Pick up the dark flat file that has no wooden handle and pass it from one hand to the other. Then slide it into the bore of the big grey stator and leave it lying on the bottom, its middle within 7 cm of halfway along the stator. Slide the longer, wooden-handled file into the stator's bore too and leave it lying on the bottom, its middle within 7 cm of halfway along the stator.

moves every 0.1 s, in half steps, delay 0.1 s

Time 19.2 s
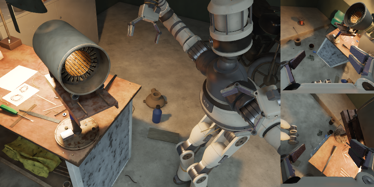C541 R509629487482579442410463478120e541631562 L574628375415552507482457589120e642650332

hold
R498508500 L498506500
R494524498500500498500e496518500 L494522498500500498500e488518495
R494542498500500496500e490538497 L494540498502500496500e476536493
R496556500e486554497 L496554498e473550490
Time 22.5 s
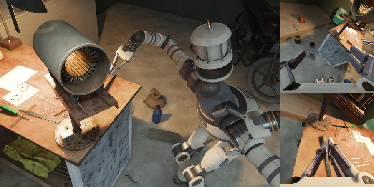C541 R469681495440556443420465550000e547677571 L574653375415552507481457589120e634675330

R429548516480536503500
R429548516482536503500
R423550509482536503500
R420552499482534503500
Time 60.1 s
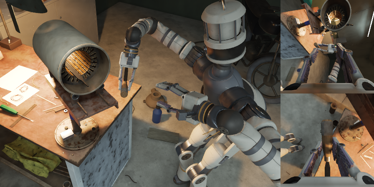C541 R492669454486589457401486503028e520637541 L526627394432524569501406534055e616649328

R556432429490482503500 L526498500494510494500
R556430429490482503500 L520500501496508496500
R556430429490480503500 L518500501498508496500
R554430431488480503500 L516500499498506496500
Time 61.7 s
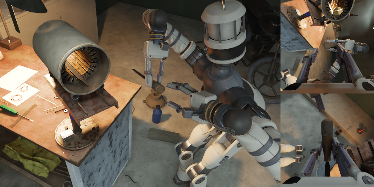C541 R519636421497580440405479476028e520619517 L533627394441531575501408538055e617648328

L471518544
L469516544
L472516540
L474514535
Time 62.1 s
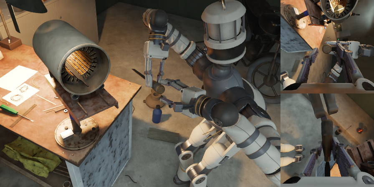C541 R519636421497580440405478476028e520619516 L528630401441532574500408539055e612646328

L476514531
L478512527
L487508517
hold
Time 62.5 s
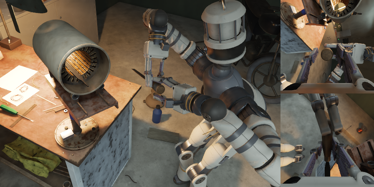C541 R519636421497580440405478476028e520619516 L522633409441532574500408539055e606644329

hold
L500500500500498500460
L500500500500500500460
L500500500500500500460
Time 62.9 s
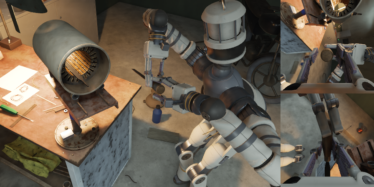C541 R519636421497580440405478476028e520619516 L522633409441532574500408539055e605643329

hold
hold
L500500500500500500460
L500500500500500500490
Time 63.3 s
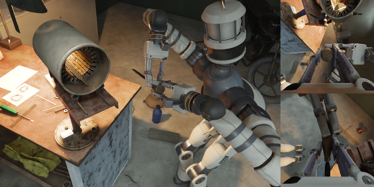C541 R519636421497580440405478476028e520619516 L522633409441532574500408539029e605643329

L500500500500500500490
L500500500500500500490
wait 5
R500500500500500500527
hold
hold
hold
hold
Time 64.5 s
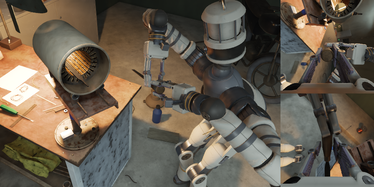C541 R519636421497580440405478476048e520619516 L522633409441532574500408540029e605643329

hold
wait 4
R500488508
R501470524
R499454544 L505496488
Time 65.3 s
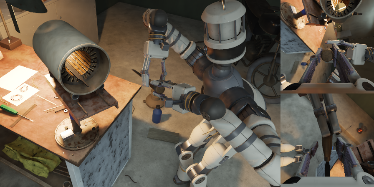C541 R519635421497580440405478476055e520619517 L522633409441532574500408540029e605643329

R498450560 L512490469
R491456576 L518482441504496502500
R484476593 L521476419506492502500
R478492605 L521470411510484503500
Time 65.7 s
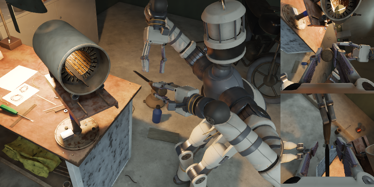C541 R518626433496580440405478476055e523618524 L524632403440531574500408539029e609645328

R475500609 L517466413516476503500
R475500609 L513464415518470505500
R476502605 L511464415520468505500
R478502593 L511464415520468503500
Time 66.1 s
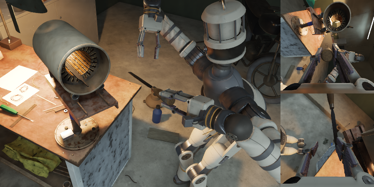C541 R513625454496579439405478477055e526624539 L528625385429523566497405530029e621650328

R483502575 L511464415520470503500
R489502549 L501464414518470505500
R495502524 L485464417518470505500
R498502506 L468468430516474505500
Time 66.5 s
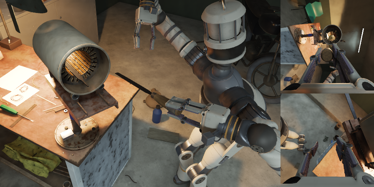C541 R510625470496579439405478476055e529629547 L530618368416514552494402517029e629654329

L459476449512482505500
L466486470508490502500
hold
L496498498
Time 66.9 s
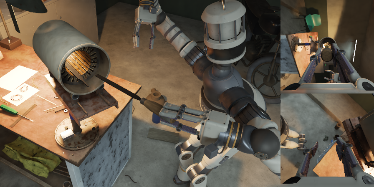C541 R509625471497580440405478476055e529629547 L523613356409508541495400507029e627653328

hold
hold
L479502517
L460504536
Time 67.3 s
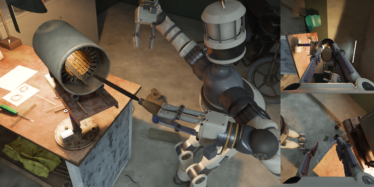C541 R509625471497580440405478476055e529629547 L522613356409508540495400507029e626652328

L443506551502502500500
L439508554
L437508554504504498500
L437508552504506498500
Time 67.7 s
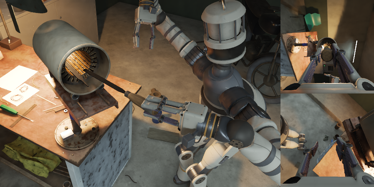C541 R509625471497580440405478476055e529629547 L511614366409508541494400506029e618648328

L437510550504508498500
L437512550504508496500
L439514550506508496500
L441514553506508496500
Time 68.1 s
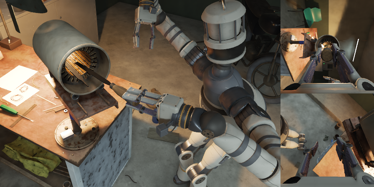C541 R509625471497580440405478476055e529629547 L498616376412510547491400504029e606643329

L441516553506508496500
L443516551504508496500
L447518549504506496500
L453516545504504496500
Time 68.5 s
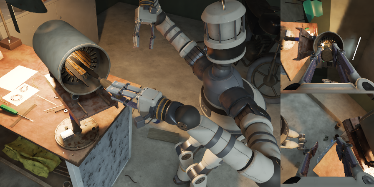C541 R509625471497580440405478476055e529629547 L486620387415511552488401502029e594640332

L457516546504504498500
L459514546504504498500
L459516546502504498500
L461516546502504498500
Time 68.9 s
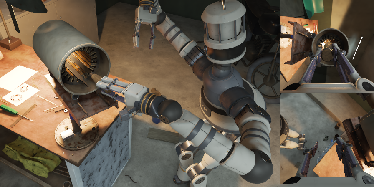C541 R509625471497580440405478476055e529629547 L477623396417512555486401500029e584639337

L461516546
L461514546504502500500
L463514544502504500500
L468514538502504498500
